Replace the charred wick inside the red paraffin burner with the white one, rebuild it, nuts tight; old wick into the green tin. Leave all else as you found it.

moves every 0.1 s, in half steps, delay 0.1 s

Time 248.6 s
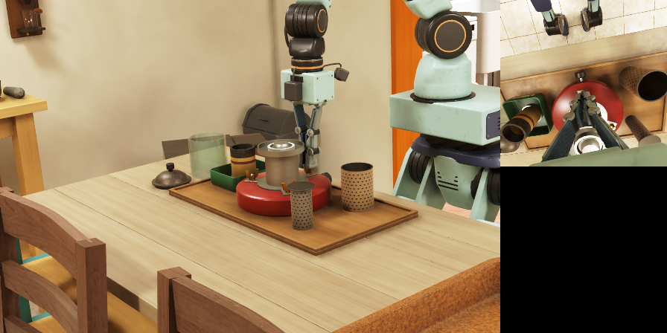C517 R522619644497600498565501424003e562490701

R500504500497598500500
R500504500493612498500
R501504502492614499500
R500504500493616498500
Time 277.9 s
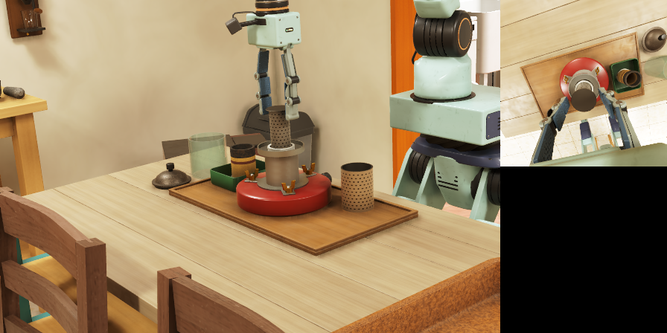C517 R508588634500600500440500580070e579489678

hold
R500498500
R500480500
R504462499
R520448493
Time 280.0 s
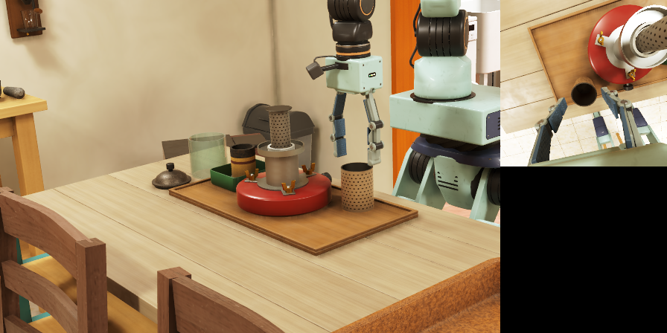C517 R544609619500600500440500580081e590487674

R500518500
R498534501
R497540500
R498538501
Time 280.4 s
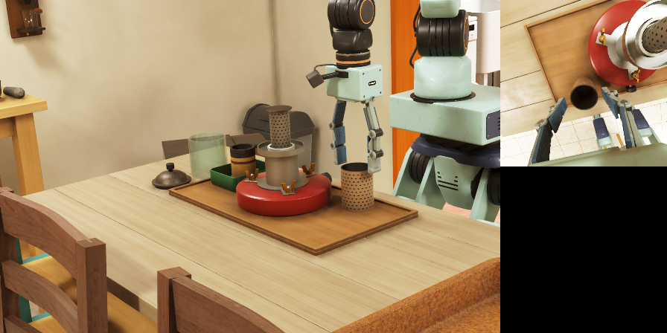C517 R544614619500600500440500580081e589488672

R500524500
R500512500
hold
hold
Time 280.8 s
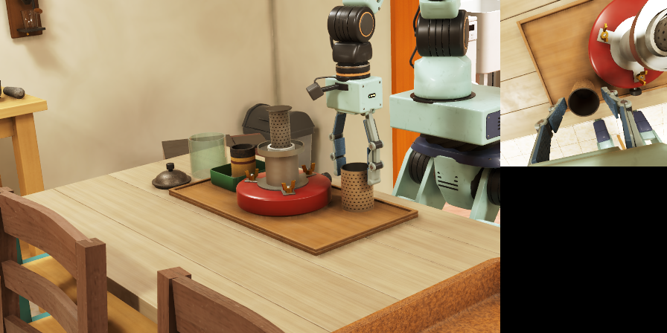C517 R543618619500600500440500580081e587490669

R500500500500500500475
hold
hold
hold
hold
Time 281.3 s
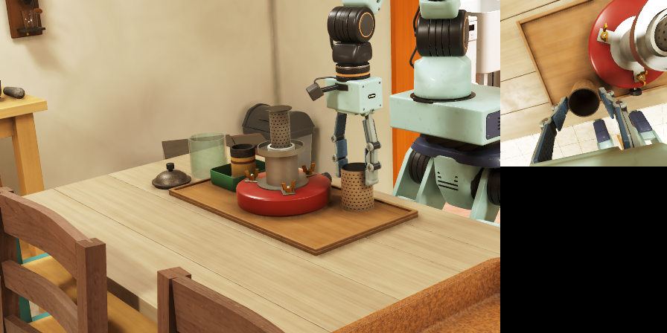C517 R543618619500600500440500580063e587490669

hold
hold
R500500500500500500491
hold
hold
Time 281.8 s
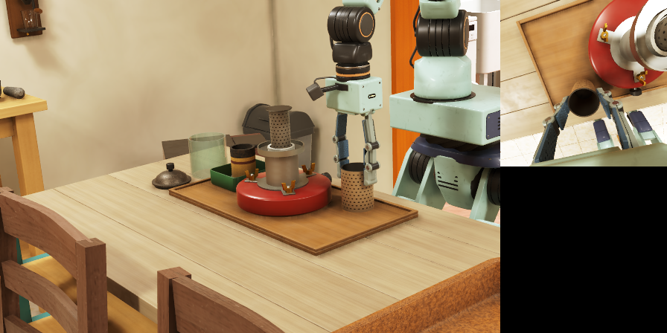C517 R543618619500600500440500580061e587490669

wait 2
R500490500
R500476500
R500446500
R497420503
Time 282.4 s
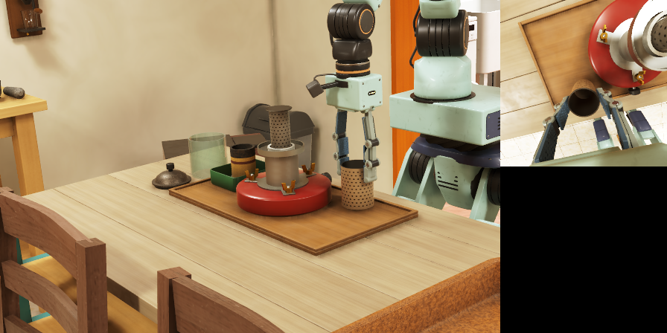C517 R543616619500600500440500580061e588489670

R493400504
R485394505
R478390508
R471394512
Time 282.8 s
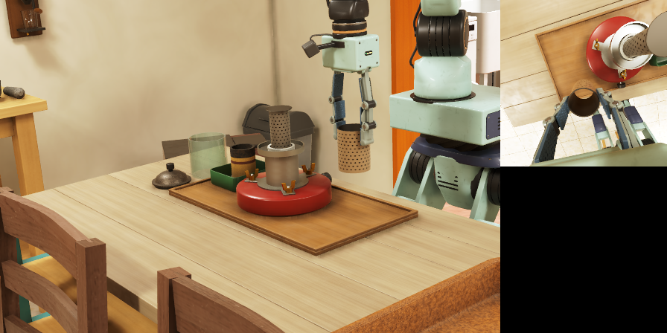C517 R542596620500600500440500580061e592484680

R459400517
R444408521
R428424527
R417442532500498500500
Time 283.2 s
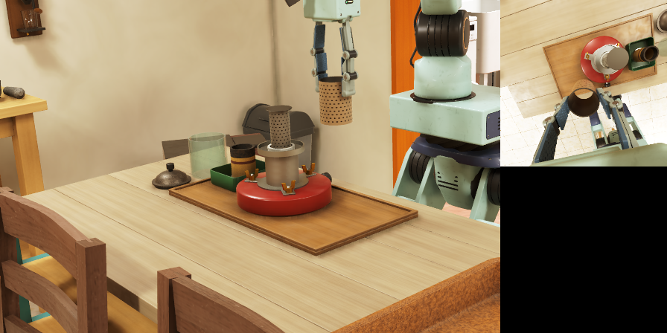C517 R533573624500600500440500580061e592483686

R409466535
R409488535
R431508527
R455516518
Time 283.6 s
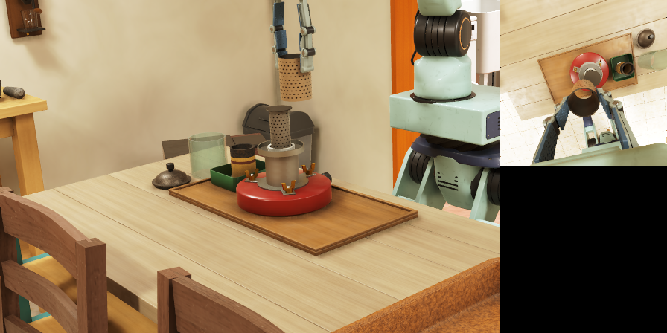C517 R514565632501600500440501580061e585485683

R478512508
hold
hold
hold
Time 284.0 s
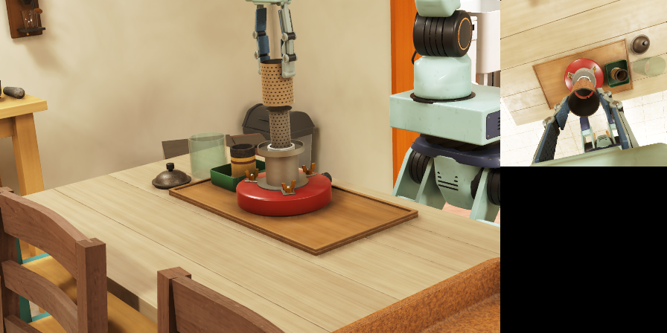C517 R508567634500600500440500580061e582486681

R500516500
R497534500
R497562500e497508484
R500580500
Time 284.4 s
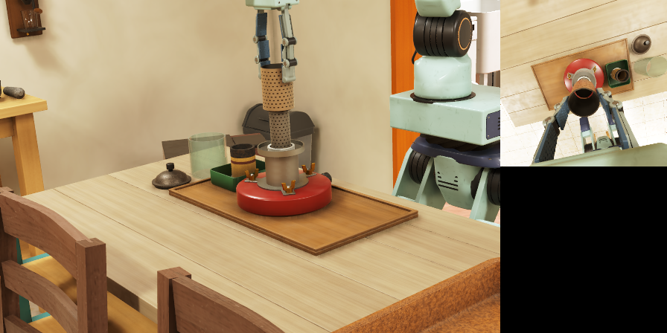C517 R508571634500600500440500580061e581487681

R501574502
R501556502
R500530500
R500510500
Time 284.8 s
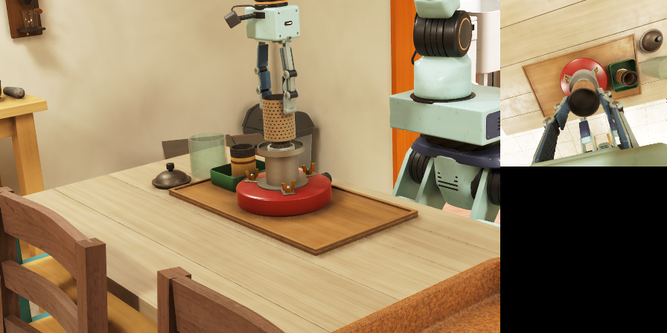C517 R508586635500600500440500580061e580489677

hold
hold
hold
R502502499
R503506500
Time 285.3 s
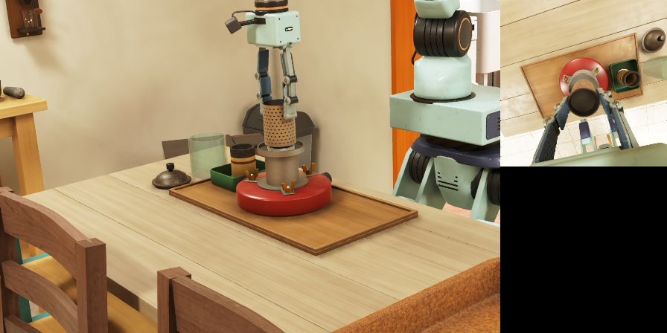C517 R508587635500600500440500580061e579489677

R503508500
R500508500
R500508500
R500506500500502500500
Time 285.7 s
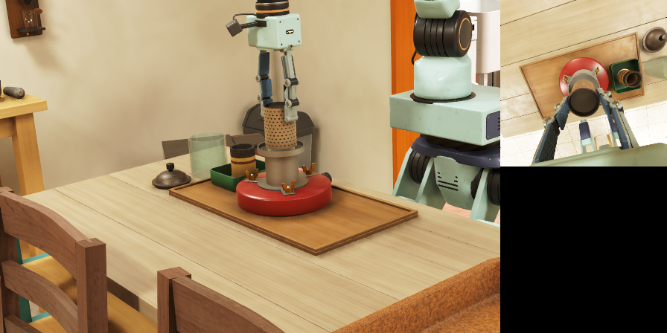C517 R508589635500600500440500580061e579489677

R500506500
R500506500500500500519
R500504500
hold
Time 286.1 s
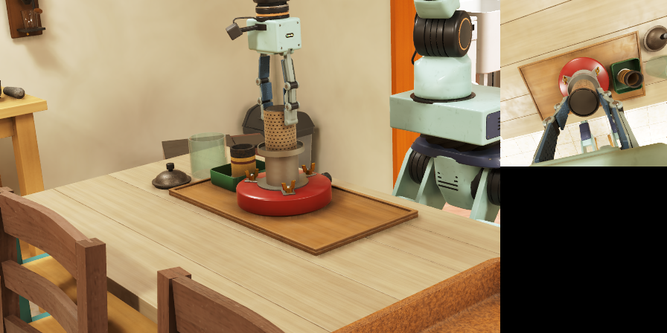C517 R508591635500600500440500580061e579489677

hold
hold
hold
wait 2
R500474500
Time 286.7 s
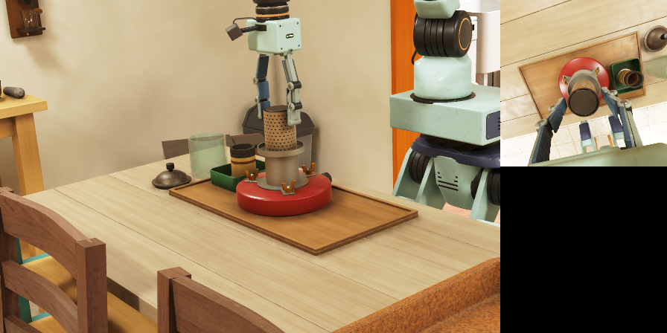C517 R508591635500600500440500580080e579489677

R498446504
R490436519
R476448536500500500524
R457476560
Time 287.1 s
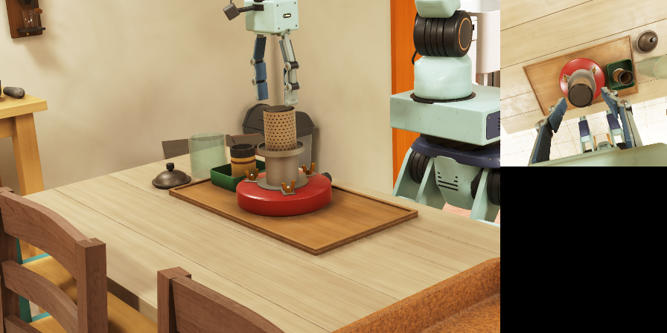C517 R507580637500600500440500580080e580488679

R444504582
R439524589
R439536589
R442542586
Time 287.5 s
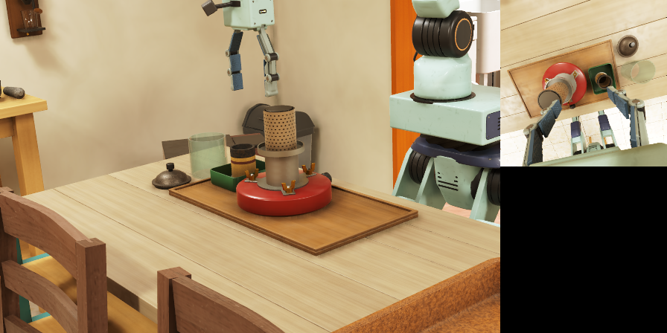C517 R495581655500600500440500580104e576488683

R442546586
R445548584
R445552581
R445554581
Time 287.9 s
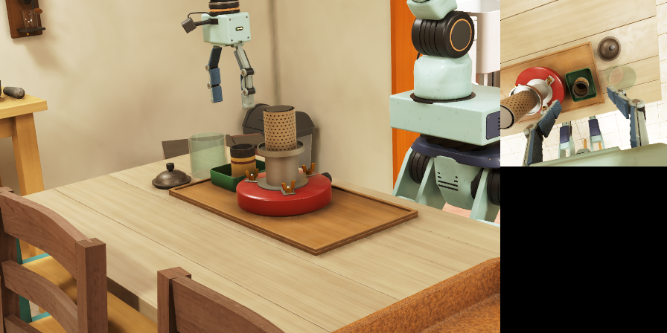C517 R483592674501600500440501580104e566491685

R444556579
R447556577e448532507
R453556569
R466546553
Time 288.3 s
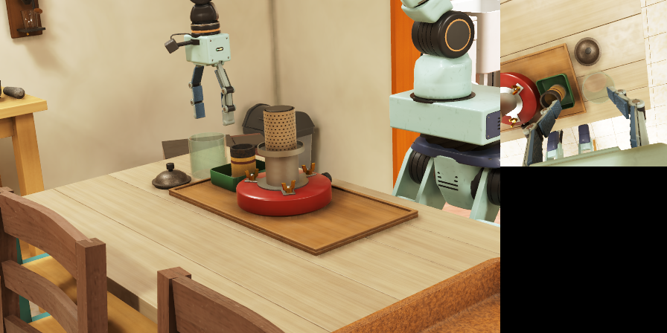C517 R472604691501600500440501580104e554498688

R477534535501500504500
R489516515
hold
hold
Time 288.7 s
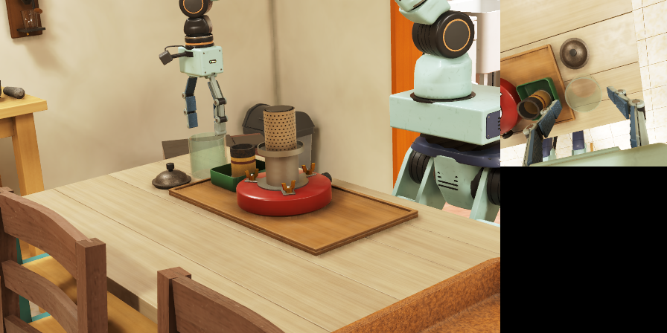C517 R468610698500600500440499580104e548503690

hold
R500518500
R500534500
R500542500
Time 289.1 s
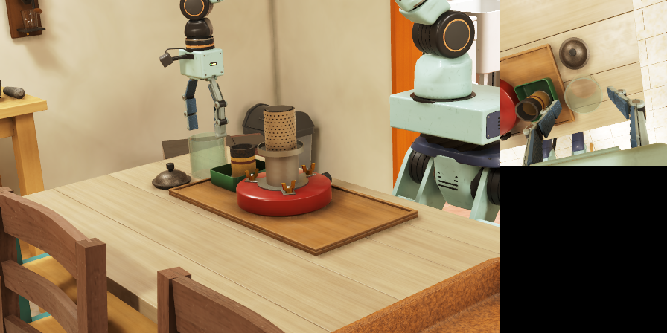C517 R468613698499600500440499580104e547503690

R500536500
R500526500
R500512500
hold
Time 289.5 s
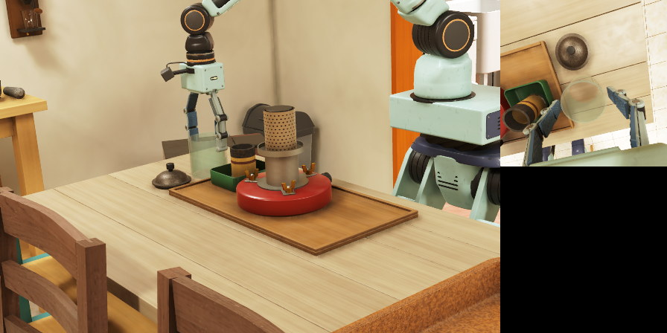C517 R468620698500600500440499580104e545506689

R500500500
R500500500500500500476
hold
hold
hold
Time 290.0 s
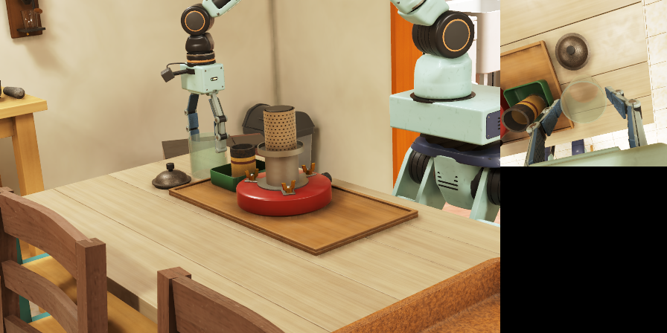C517 R468620698499600500440499580092e545506690

hold
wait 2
R500500500500500500490
hold
hold
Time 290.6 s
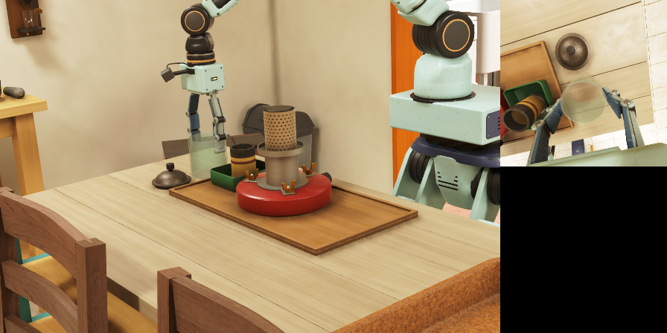C517 R468620698499600500440499580087e545506690

hold
hold
R500490500
R500476500
R503452495
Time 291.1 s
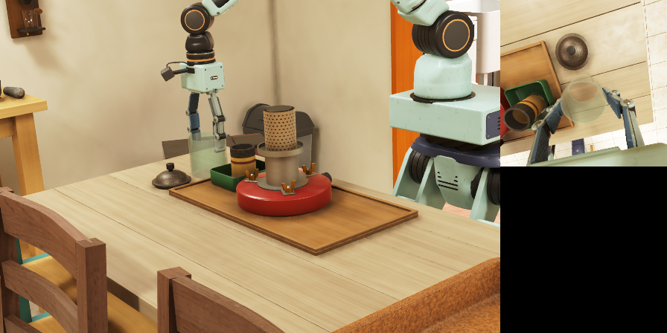C517 R468618698499600500440499580087e545506690

R510430487
R518416474
R525414465
R531416453
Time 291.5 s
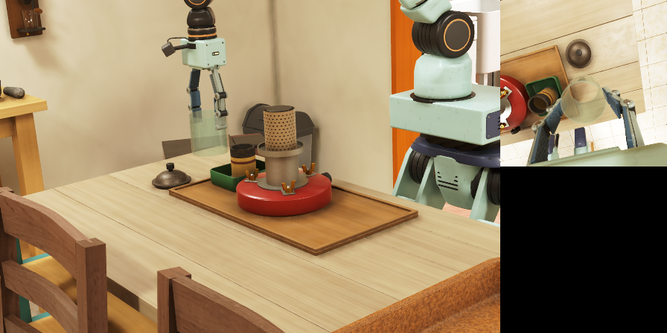C517 R471603694499600500440499580087e551500690

R535422446
R540430439
R543434437
R546438434
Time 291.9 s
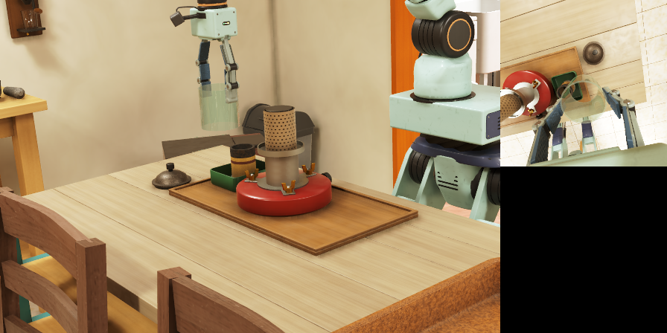C517 R479586681499600501440499580087e562493688

R547440431
R550446429
R548450427
R550452426
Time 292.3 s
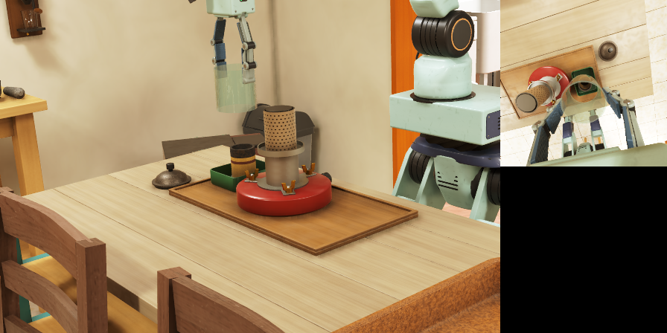C517 R489574666499600501440499580087e572488687

R551456425
R553462420
R555470419
R553482423e522500479
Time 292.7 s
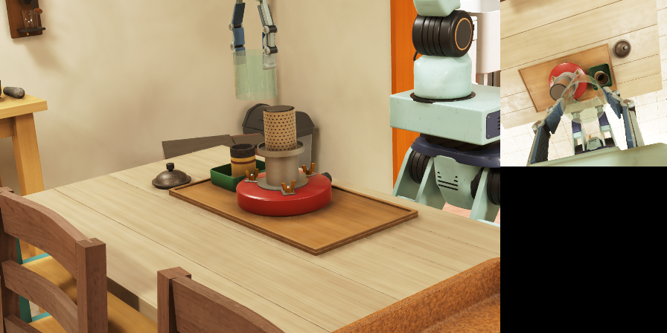C517 R499565649499600501440499580087e579486686

R547494428499500498500
R534510450
R518520474
R508516491
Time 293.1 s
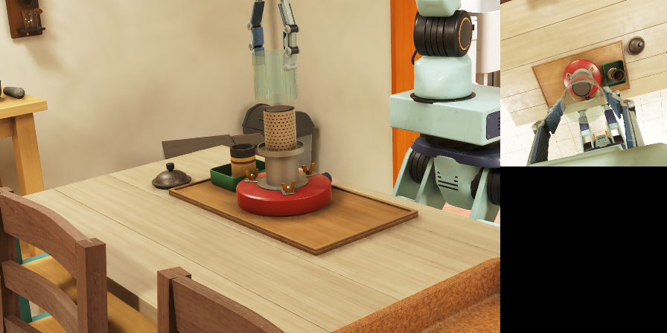C517 R508565635499600501440499580087e583486682

hold
hold
hold
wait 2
R500516500
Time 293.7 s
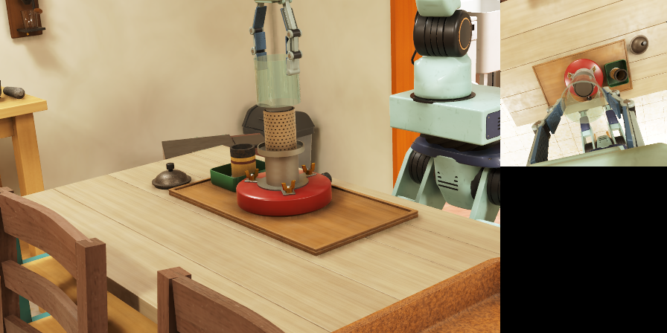C517 R508566635499600500440500580087e583486681

R500534500
R502558499504500502500
R502574496508500506500
R503572495508500506500
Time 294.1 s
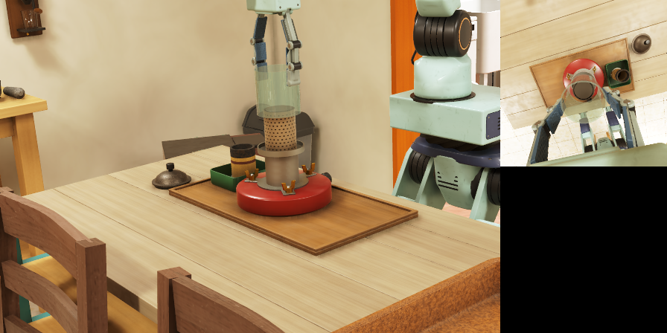C517 R508574635499600501440498580087e582487680

R505554496507500505500
R502528499
hold
hold
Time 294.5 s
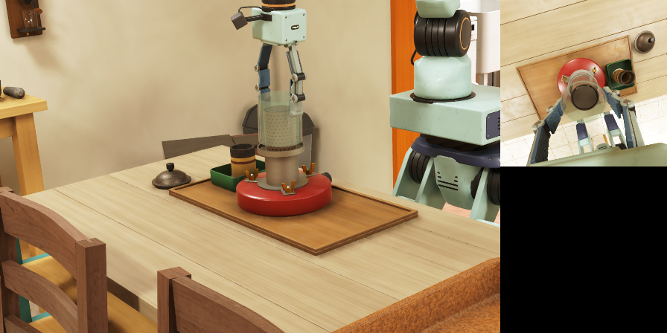C517 R509586634495600506440492580087e582488676

hold
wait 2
R500502500
R500508500
R500510500
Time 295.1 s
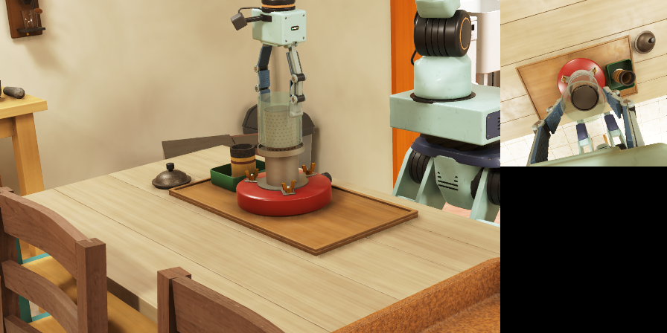C517 R509586634496600506440493580087e581488676

R502506499
R502502499
R503502497
hold
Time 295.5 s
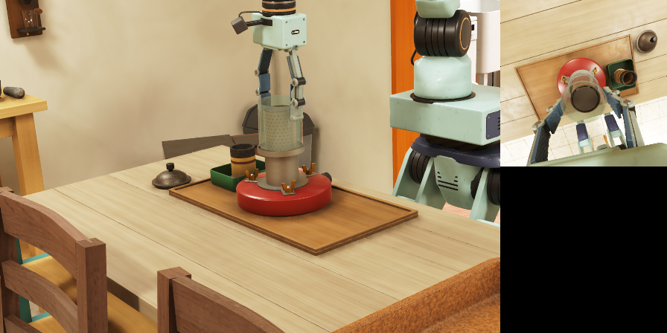C517 R509588634496600506440493580087e581489676

R502504499
R498504501497500500500
R497504505495500497500
R495504507492500494500
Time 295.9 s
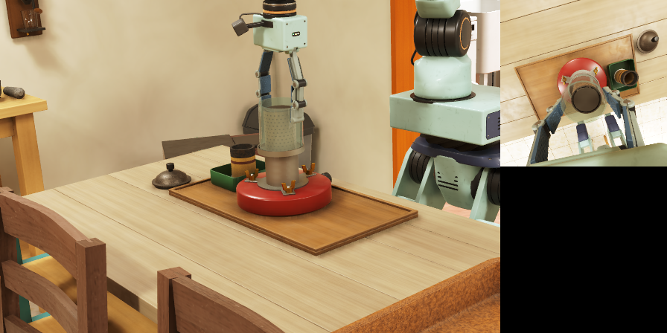C517 R509589633496600505440493580087e581489676

R495504507492500494500
R497504503
R498504501499500498517
R500504500500500500500
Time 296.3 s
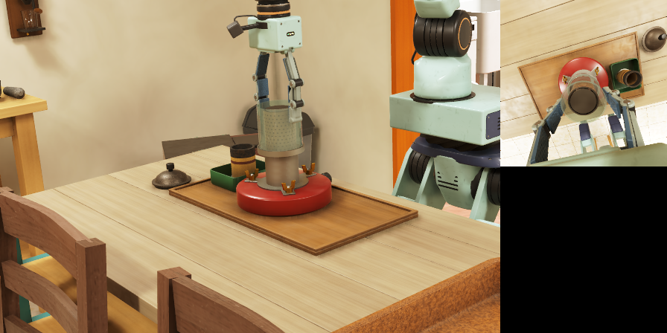C517 R508590635499600500440499580087e579489677

hold
hold
hold
hold
R500472500
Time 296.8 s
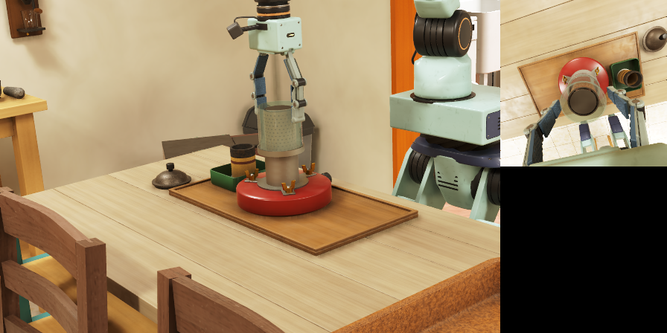C517 R508590635499600500440499580104e579489677

R498444501
R488428510
R471432522500500500460
R444460540500500500460
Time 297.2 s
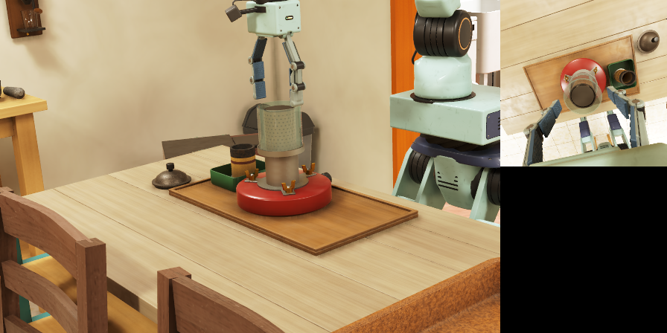C517 R507580635499600500440499580104e581487680

R426494555502500499460
R417524560502500499460
R417540560500500500460
R420548558
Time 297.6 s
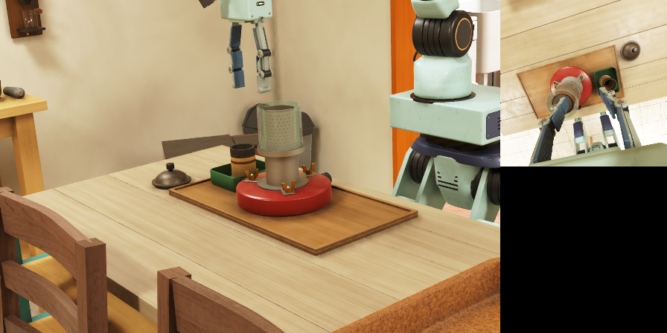C517 R493577646500600501440499580066e573490680

R422554556
R423558555
R426560555
R429562553
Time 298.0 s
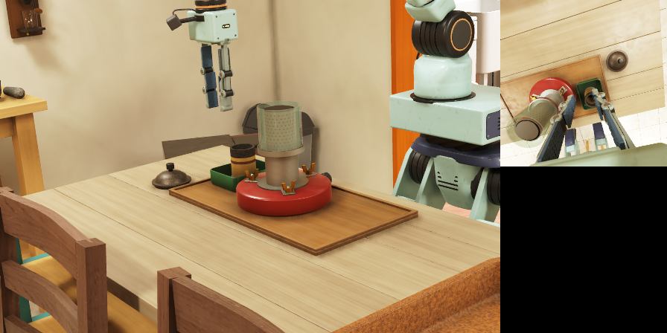C517 R476588659500600501440500580040e559498680

R429564553
R429566550
R431568551e438560508
R434568549
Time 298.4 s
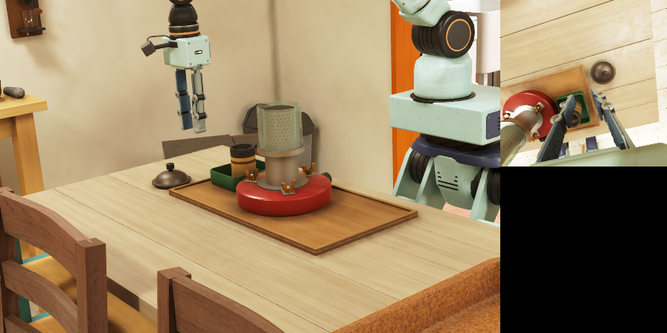C517 R461602671500600501440500580040e545509682

R440564544
R456552532
R473538521
R487518509
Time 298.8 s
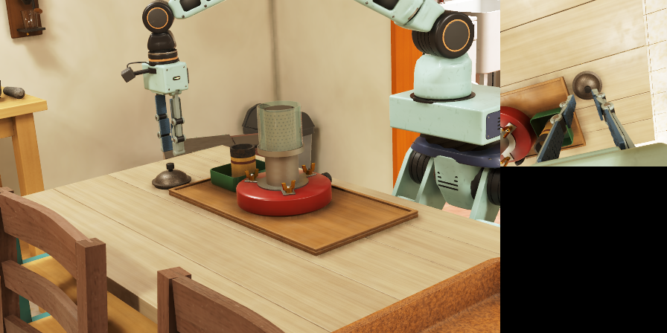C517 R449616681501600501440500580040e533522685

hold
hold
hold
R500514500
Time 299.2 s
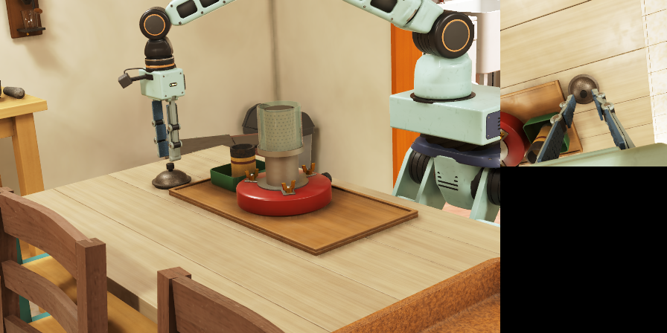C517 R447619682500600501440499580040e532524686

R500528500
R500534500
R500530500
R500522500
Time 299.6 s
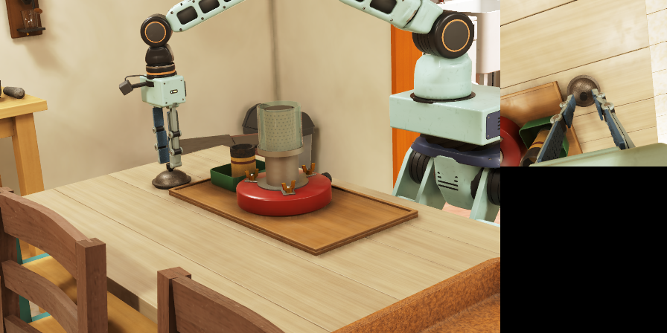C517 R447623682500600501440499580040e531526686

R500510500
hold
hold
R502500499500500500460
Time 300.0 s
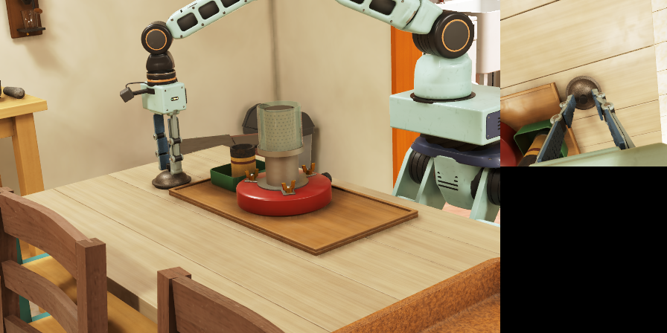C517 R447626682500600501440499580040e530527685

hold
R500500500
hold
hold
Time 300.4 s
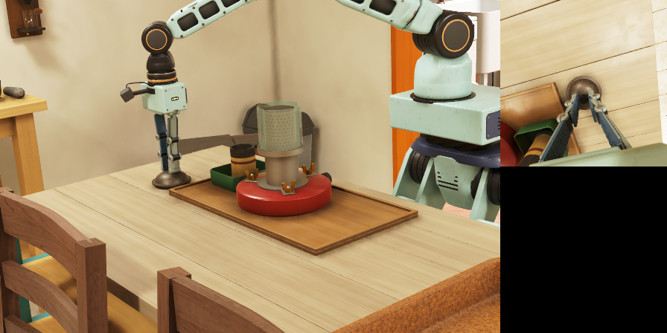C517 R447626682500600501440499580017e530527685

hold
hold
hold
R500490500
R500476500
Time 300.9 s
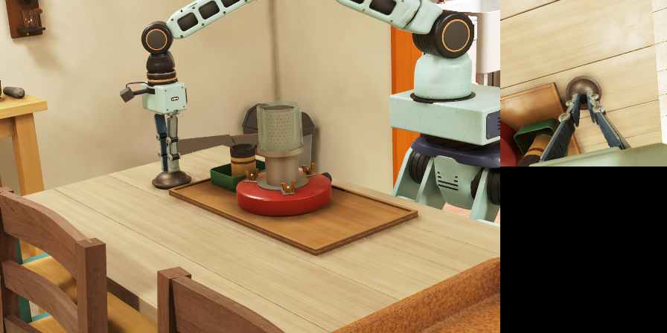C517 R447626682500600501440499580016e530527685

R503448497
R509424492
R520408486501500502500
R531402478
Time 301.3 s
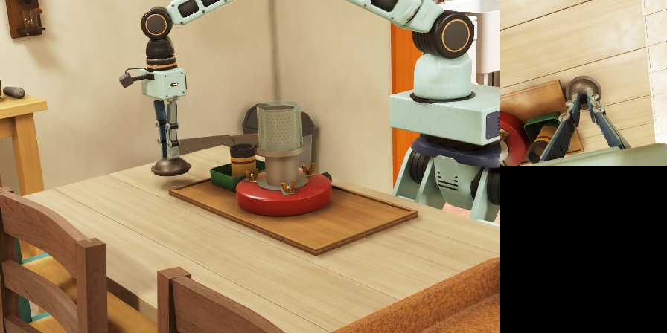C517 R448616681499600501440499580016e533522686

R542404469503500500500
R550412463
R557420456503500500500
R563426454
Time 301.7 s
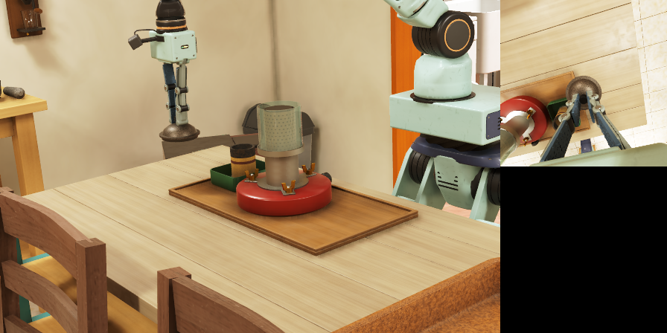C517 R456596675498600502440497580016e544509683

R568432450e564454482
R571438447502500499500
R574446445503500500500
R577450442
